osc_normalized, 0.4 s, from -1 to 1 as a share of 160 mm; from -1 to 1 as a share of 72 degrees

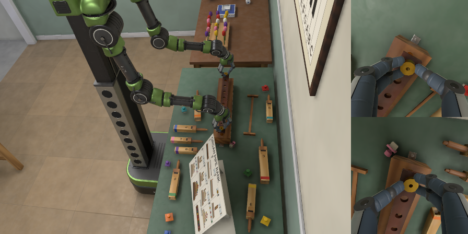R 533 -181 127, -3 -1 -100, -93 -38 3, 15, tips 0 -16 144, 12 15 145, -12 16 145. L 533 275 126, -4 -2 -100, 91 42 -5, 15, tips 0 16 143, 12 -16 145, -12 -16 145. Base. Camera 634 -1221 1481, -21 62 -76, 98 16 -14

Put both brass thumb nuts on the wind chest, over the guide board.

[-0.004, -0.008, 0.000, 0.000, 0.000, 0.000, 0.65, 0.000, -0.021, 0.002, 0.000, 0.037, 0.004, 0.000, 0.037, 0.004, 0.000, 0.000, 0.000, 0.000, 0.000, 0.000, 0.65, 0.000, 0.020, 0.002, 0.000, -0.032, 0.003, 0.000, -0.030, 0.003, 0.000, 0.000, 0.000]
